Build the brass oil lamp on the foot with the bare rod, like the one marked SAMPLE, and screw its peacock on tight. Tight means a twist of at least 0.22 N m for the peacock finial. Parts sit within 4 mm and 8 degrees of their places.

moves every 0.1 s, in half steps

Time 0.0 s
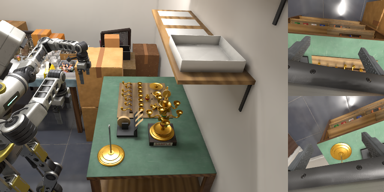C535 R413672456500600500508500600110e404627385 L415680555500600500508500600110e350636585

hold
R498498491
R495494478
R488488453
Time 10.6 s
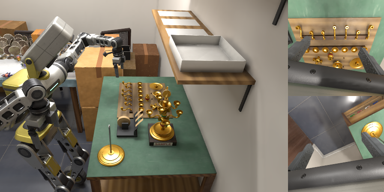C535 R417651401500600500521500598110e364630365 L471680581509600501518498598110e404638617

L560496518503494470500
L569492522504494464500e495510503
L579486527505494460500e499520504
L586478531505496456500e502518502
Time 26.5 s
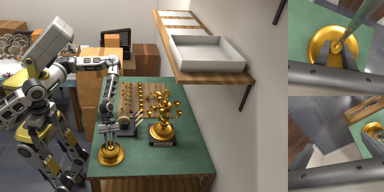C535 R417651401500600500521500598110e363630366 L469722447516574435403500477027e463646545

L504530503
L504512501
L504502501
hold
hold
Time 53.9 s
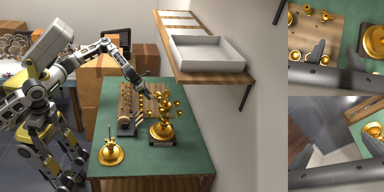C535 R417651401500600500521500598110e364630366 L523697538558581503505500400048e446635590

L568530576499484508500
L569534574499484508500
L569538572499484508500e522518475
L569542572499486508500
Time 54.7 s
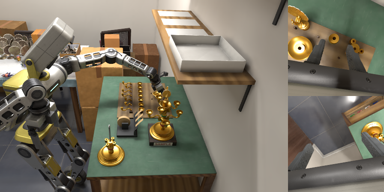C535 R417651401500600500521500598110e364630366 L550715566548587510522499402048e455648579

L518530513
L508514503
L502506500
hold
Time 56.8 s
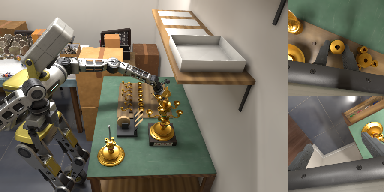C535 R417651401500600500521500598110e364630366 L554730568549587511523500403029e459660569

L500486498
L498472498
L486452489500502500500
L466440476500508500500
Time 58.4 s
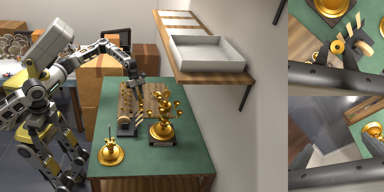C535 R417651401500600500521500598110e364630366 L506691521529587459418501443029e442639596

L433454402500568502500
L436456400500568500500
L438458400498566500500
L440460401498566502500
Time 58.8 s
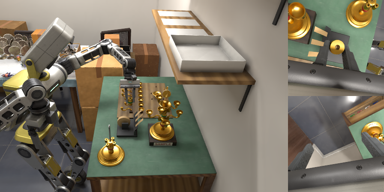C535 R417651401500600500521500598110e364630366 L492682500505587451401500490029e449635587

L444462399500564502500
L446464398500564500500e542484408
L450464398498564500500e537486399
L452466399498562500500e531488390
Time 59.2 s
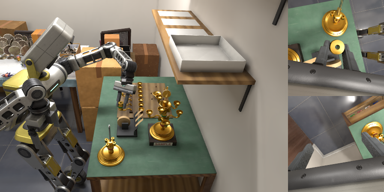C535 R417651401500600500521500598110e364630366 L479673475478587455410500543029e458633567

L456472397500556500500
L459476396500550500500
L464482399500536500500
L469492406498522500500
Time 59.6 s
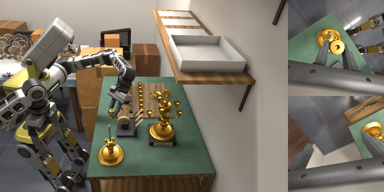C535 R417651401500600500521500598110e364630366 L470669453465587465428499570029e461632541

L481506434498510500500
L491518468
L499516492
L502506500500500500500
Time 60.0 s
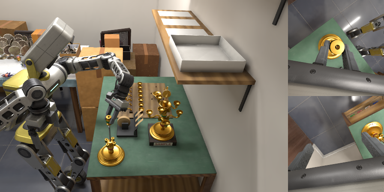C535 R417651401500600500521500598110e364630366 L468671447464587465430500572029e460633531

L502500500
hold
hold
L500502502
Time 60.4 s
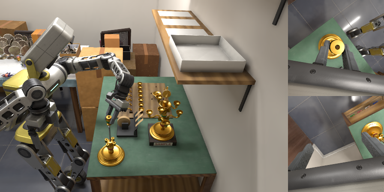C535 R417651401500600500521500598110e364630366 L468672447464587466431500572029e460634531

L497506504
L497510504
L498510502
L500510500
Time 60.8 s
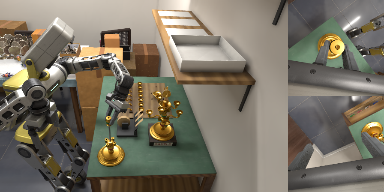C535 R417651401500600500521500598110e364630366 L468673447464587466430500572029e460634532

L500510500
L500510500
L500510500
L500510500
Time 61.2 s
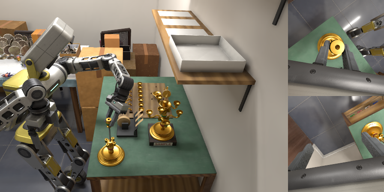C535 R417651401500600500521500598110e364630366 L468676447464587466430500572029e461636532

L500510500
hold
hold
hold
L500510500
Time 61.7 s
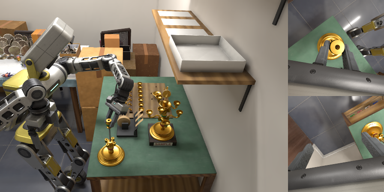C535 R417651401500600500521500598110e364630366 L468677447464587466430500572029e461636533

L500522500
L500542500
L500558500498500500500
L500568500e505526507
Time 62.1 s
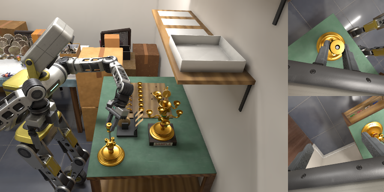C535 R417651401500600500521500598110e364630366 L468686447464587465430500572029e462641533

L500568500e503524505
L500562500e504528499
L500554500
L500538500
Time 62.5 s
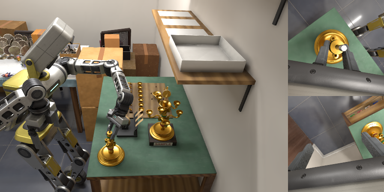C535 R417651401500600500521500598110e364630366 L468699447464586465430500572029e463646534

L500522500
L500508500
L498502500
hold
hold
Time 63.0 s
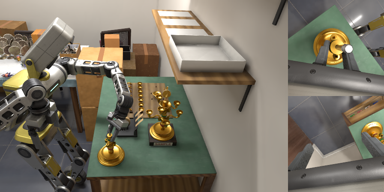C535 R417651401500600500521500598110e364630366 L468703447464587465431500572029e463648534

hold
L500500500500500500514
hold
hold
L500500500
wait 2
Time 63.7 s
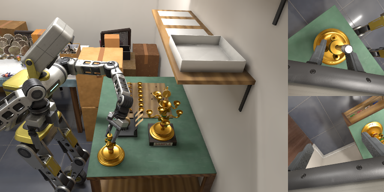C535 R417651401500600500521500598110e364630366 L468703447464586465431500572043e463648534

L505488505
L512474514
L518464538500498500500
L520460564502494500485
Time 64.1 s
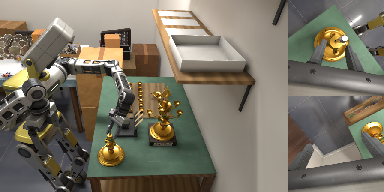C535 R417651401500600500521500598110e364630366 L470698451464586465430500572043e463646537

L519470592502484498500
L514486608502476498500
L511498615502464498500
L511500615504454499500e466480630
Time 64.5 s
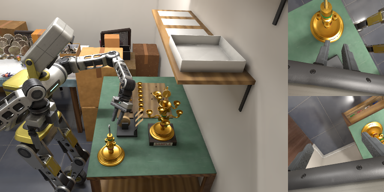C535 R417651401500600500521500598110e364630366 L473694472472587460418500558028e461642561

L509502617504448499500e455480622
L509504617506446499500e444486618
L509506617506446499500e437494607
L509508617506446499500e431502598
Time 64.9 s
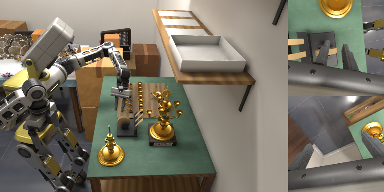C535 R417651401500600500521500598110e364630366 L475694494488589456404500526028e450639587

L509508617506446499500e424508593
L508510619506444501500e419516584
L508510621506444501500e414520575
L506512621506444503500
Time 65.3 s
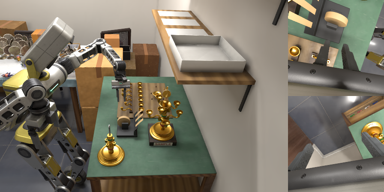C535 R417651401500600500521500598110e364630366 L477697523509591459402500480028e432642605

L506512619506444503500
L508514619506444503500
L508514621506444503500
L508514623506444503500
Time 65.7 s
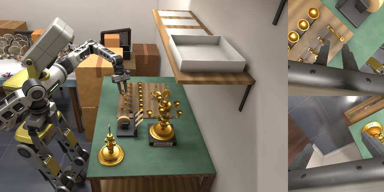C535 R417651401500600500521500598110e364630366 L479699549522592469419500442028e414650616

L508516623506444503500
L508518621505444505500
L508520621505444505500
L508520621503442505500e461520504
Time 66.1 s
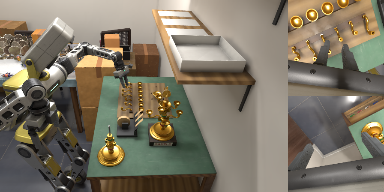C535 R417651401500600500521500598110e364630366 L481703576530594483450500413028e401656619

L508520621503442505500e467522503
L508522619503444507500
L506526619501450506500
L507530615501458504500
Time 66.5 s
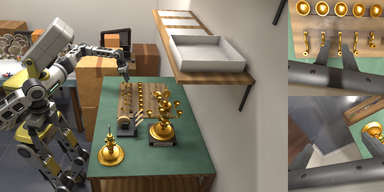C535 R417651401500600500521500598110e364630366 L482708601530595496489500401028e396659619

L508532607502470502500
L509536591502482500500
L506534558502492500500
L504528525
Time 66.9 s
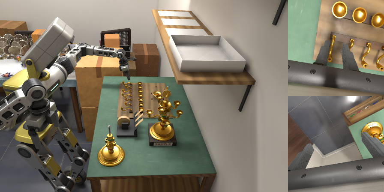C535 R417651401500600500521500598110e364630366 L484715620529596501505500400028e396658619

L503516507
hold
hold
hold
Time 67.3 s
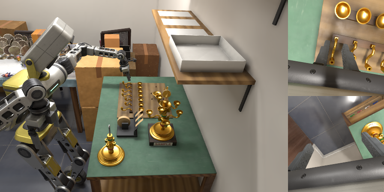C535 R417651401500600500521500598110e364630366 L484717621529596502505501400028e397658619

L502510498
L505524497498500500500e502506498
L507542497
L506550499
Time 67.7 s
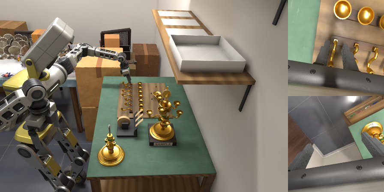C535 R417651401500600500521500598110e364630366 L485724621529596501505500400028e398658619

L504544501
L504528501
L502514500
hold
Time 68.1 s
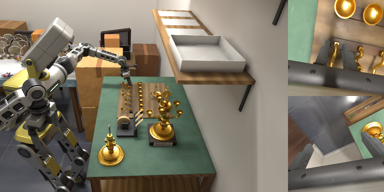C535 R417651401500600500521500598110e364630366 L486729621529596501505500400028e400657619

hold
L500500500500498500472
hold
hold
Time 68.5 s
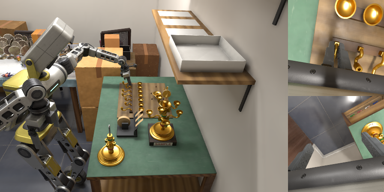C535 R417651401500600500521500598110e364630366 L486729621529596501506500400009e400657619

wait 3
L500490498
L500476498
L499452492498502500500
L499436480498504500500
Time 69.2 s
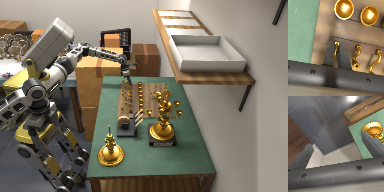C535 R417651401500600500521500598110e364630366 L486724620529596501505499400009e399657619

L496432451500510500500
L493436424502518500500
L493446408500526500500
L492456403500532500500
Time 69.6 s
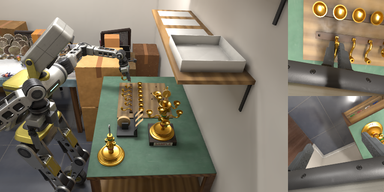C535 R417651401500600500521500598110e364630366 L485712609529596499495500400009e397657619

L492466405500536502500
L491472407500538502500
L493476408498538502500
L493478408500538500500
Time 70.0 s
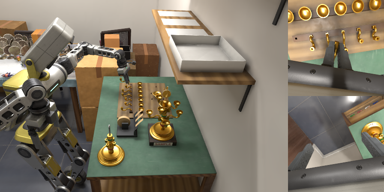C535 R417651401500600500521500598110e364630366 L483704586527596490466500406009e401655619

L494480406500538500500
L492482405500540500500
L491482407500538502500
L491484407500538502500
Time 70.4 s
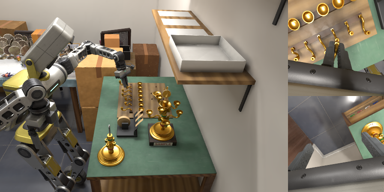C535 R417651401500600500521500598110e364630366 L481700568524596484443500418009e410652617

L494486406500538500500e552474480
L494486406500538500500e557468475
L493486408500538500500e557468473
L492488405500538500500e561468466
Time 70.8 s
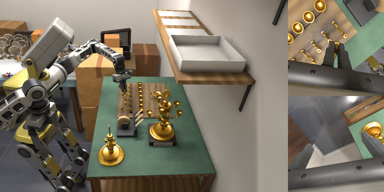C535 R417652401500600500521500598110e364630366 L479697545517596478420500440009e423646612

L492490405500538500500
L492490405500538500500
L492490405500538500500
L492492405500538500500
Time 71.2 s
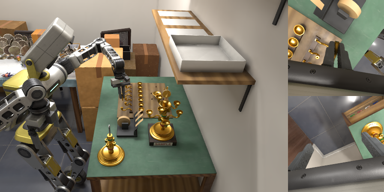C535 R417651401500600500521500598110e364630366 L477695525510596475406501465009e437640601

L494494406500536500500
L494494406498536500500
L492494405498538500500e553484426
L492494405500538500500e550484419
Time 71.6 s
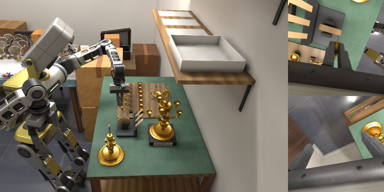C535 R417651401500600500521500598110e364630366 L476694504502596473400500492009e449636587

L494496406500538500500e544486416
L494498406500538500500e541496414
L492500405500538500500e535500413
L492502405500536500500
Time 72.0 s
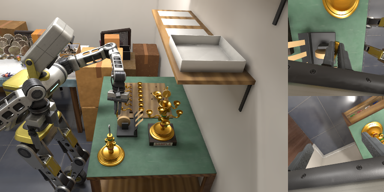C535 R417651401500600500521500598110e364630366 L474693486495596474402500517009e458635567

L493504399500534498500
L491506395500530498500
L491514399500522500500
L493520412498512500500
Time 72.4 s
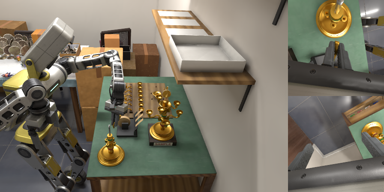C535 R417651401500600500521500598110e364630366 L472695462489597477409500542009e462637545

L495526442498506498500
L500526476
L501516494
hold
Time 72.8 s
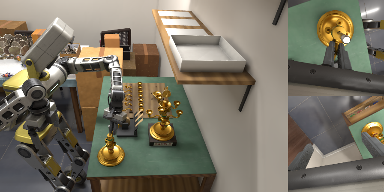C535 R417651401500600500521500598110e364630366 L471700454489597476410501545009e462640537

L500500500
hold
hold
L502504502
L502508502500500502500
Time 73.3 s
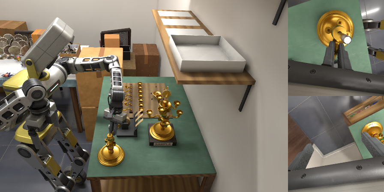C535 R417651401500600500521500598110e364630366 L471700454489597476410501544009e462640537

L502510502
L502508502500498502500
L500510500
L500510500
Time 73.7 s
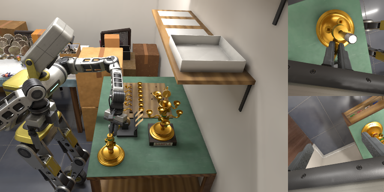C535 R417651401500600500521500598110e364630366 L471703454488596476410500544009e463642538

L500510500
L500510500
L500510500
L500510500
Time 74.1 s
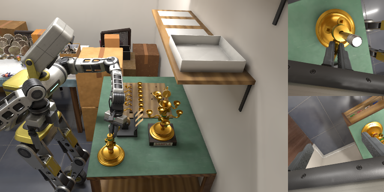C535 R417651401500600500521500598110e364630366 L472705454488596476410500544009e463643537

L500508500
L500508500
hold
hold
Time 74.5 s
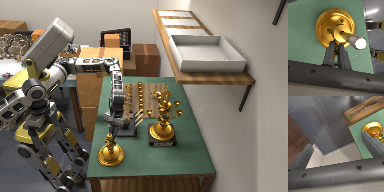C535 R417651401500600500521500598110e364630366 L472706454488596476410500544009e463644537

hold
L500500500500500500513
hold
hold
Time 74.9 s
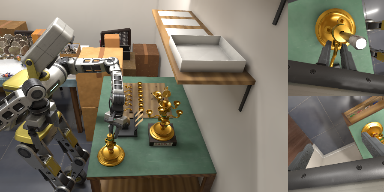C535 R417651401500600500521500598110e364630366 L472706454488596476410500544022e463644537

hold
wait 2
L501488504
L504470511
L508448526
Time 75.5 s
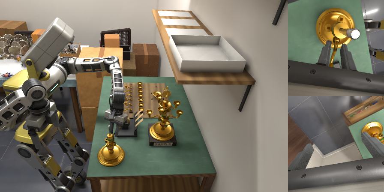C535 R417651401500600500521500598110e364630366 L472703455488596476410500544022e463642538

L512436547500498500531
L516444574500492500500e494464570
L521460595500488500500
L521476607500484502500
